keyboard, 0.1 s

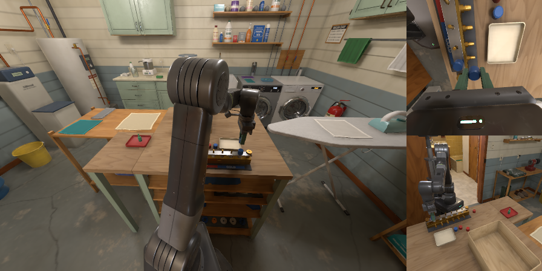R 200 431 559, 1 100 0, 4 0 100, 27. Base. Camera 1415, 0 58 81, 100 0 0

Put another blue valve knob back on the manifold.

> a18 f1 s14 x26
